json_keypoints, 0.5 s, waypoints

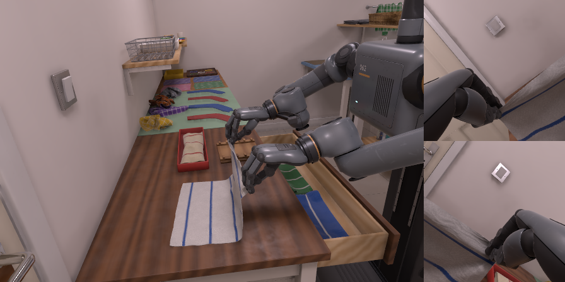R 552 -21 967, 55 1 -84, 84 2 55, 0, tips 13 43 123, 23 45 123, 6 52 127, -13 47 121. L 543 237 967, 55 1 -84, -84 -2 -55, 0, tips 16 -43 123, 24 -51 125, 6 -49 124, -13 -48 121. Base. Camera 632 783 1325, -1 -91 -41, -100 5 -8
{"right": {"points": [486.1, -21.8, 1067.1, 543.5, -21.0, 961.3, 560.2, -20.5, 972.2], "thumb": [12.6, 42.8, 123.1], "index": [23.3, 44.9, 122.9], "middle": [5.6, 52.5, 127.1], "ring": [-12.6, 47.3, 120.9]}, "left": {"points": [477.3, 235.8, 1067.5, 534.7, 237.2, 961.7, 551.4, 237.7, 972.6], "thumb": [15.9, -43.1, 123.3], "index": [23.8, -50.6, 125.0], "middle": [5.6, -48.6, 123.9], "ring": [-12.6, -47.6, 121.2]}, "base": [0.0, 0.0, 0.000]}

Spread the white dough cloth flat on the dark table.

{"right": {"points": [451.3, -24.3, 1032.6, 510.7, -22.1, 927.9, 527.2, -21.6, 939.2], "thumb": [20.7, 71.2, 109.1], "index": [22.3, 32.2, 116.9], "middle": [5.6, 38.5, 119.8], "ring": [-13.0, 47.2, 120.9]}, "left": {"points": [443.2, 235.6, 1033.7, 502.7, 237.1, 929.0, 519.2, 237.6, 940.3], "thumb": [21.1, -70.8, 109.4], "index": [21.9, -31.7, 116.3], "middle": [5.6, -40.6, 119.3], "ring": [-13.1, -47.5, 121.3]}}
